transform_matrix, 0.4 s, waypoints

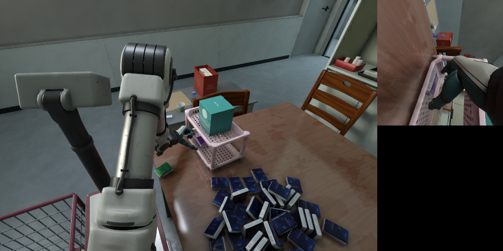R 634 405 802, 77 -23 -59, 29 96 1, 61, tips 15 -5 124, 15 99 125, 6 44 74, -10 40 66. Camera 366 -182 1451, 29 71 -65, 92 -39 -1
matrix: -0.562 0.293 0.774 0.634 0.176 0.956 -0.234 0.405 -0.808 0.005 -0.589 0.802; gripper: 0.061; thumb: 0.015 -0.005 0.124; index: 0.015 0.099 0.125; middle: 0.006 0.044 0.074; ring: -0.010 0.040 0.066

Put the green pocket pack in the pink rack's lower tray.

matrix: -0.488 0.560 0.670 0.566 0.327 0.828 -0.455 0.383 -0.809 -0.002 -0.587 0.810; gripper: 0.063; thumb: 0.016 -0.007 0.124; index: 0.015 0.100 0.125
